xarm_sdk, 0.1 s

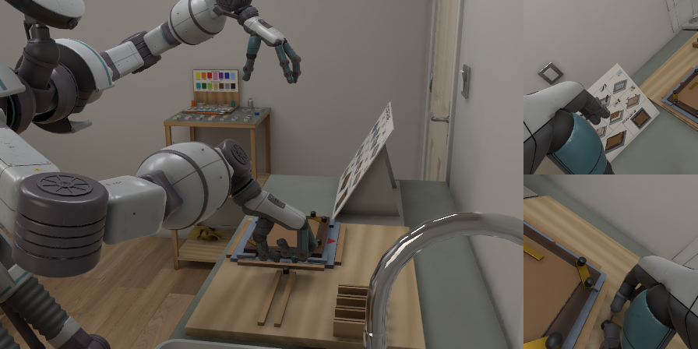R 682 -50 42, 2 1 -100, 100 2 2, 8, tips 24 38 133, 26 79 136, 9 54 93. L 553 475 371, 0 0 -100, -97 25 0, 119, tips 21 14 152, 30 -130 154, 6 -130 154. Base. Camera 855 -1153 574, -19 94 -29, 98 19 -2
right.set_servo_cartesian([681.6, -50.3, 41.6, 178.9, -0.5, 91.0])
right.set_gripper_position(60)
right.move_thumb(24.0, 37.9, 133.1)
right.move_index(26.1, 79.1, 135.6)
right.move_middle(8.7, 54.2, 92.6)
left.set_servo_cartesian([553.1, 474.7, 370.9, -179.9, 0.3, -104.6])
left.set_gripper_position(850)
left.move_thumb(21.4, 13.5, 151.9)
left.move_index(29.9, -129.6, 153.6)
left.move_middle(5.8, -130.1, 154.5)
base.move(0.0, 0.0, 0.0)

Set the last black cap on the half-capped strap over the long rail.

right.set_servo_cartesian([682.2, -51.0, 35.9, 178.7, 0.1, 90.1])
right.set_gripper_position(61)
right.move_thumb(24.1, 37.8, 132.6)
right.move_index(26.1, 79.3, 135.8)
right.move_middle(8.7, 54.7, 92.2)
left.set_servo_cartesian([552.8, 474.8, 370.5, -179.9, 0.3, -104.6])
base.move(0.1, 0.1, 0.0)
